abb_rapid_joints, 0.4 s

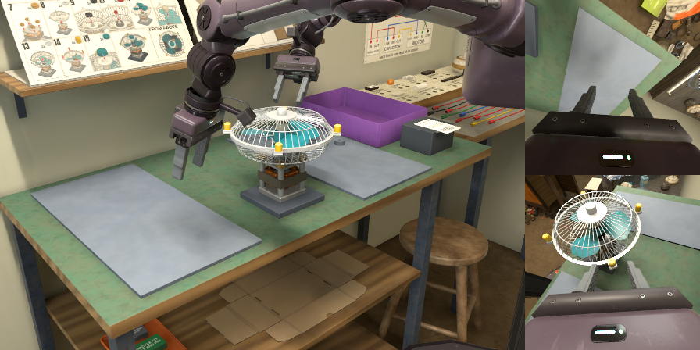R joints 99 49 -115 89 -32 38 -122, 558 -108 215, 3 74 -67, 100 -3 0, 53. L joints 112 50 -126 85 -58 7 -59, 610 337 197, 29 -2 -96, 9 100 0, 60. Torso joints 778. Base. Camera 144 1151 589, 33 -85 -41, -93 -36 -1
T_ROB_R: MoveAbsJ [99.0,49.1,-115.3,89.2,-32.0,38.4,-122.5], vmax, fine, tool0;
T_ROB_R: g_MoveTo 53.2;
T_ROB_L: MoveAbsJ [112.5,50.4,-126.0,85.0,-57.6,6.9,-59.4], vmax, fine, tool0;
T_ROB_L: g_MoveTo 59.9;
Set_torso [777.6];
Set_base [0.0,0.0,0.0];

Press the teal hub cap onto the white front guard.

T_ROB_R: MoveAbsJ [101.3,64.9,-114.1,99.7,-34.5,28.5,-116.4], vmax, fine, tool0;
T_ROB_R: g_MoveTo 62.5;
T_ROB_L: MoveAbsJ [112.4,50.3,-126.0,84.9,-57.5,6.9,-59.5], vmax, fine, tool0;
Set_base [0.0,0.1,0.0];
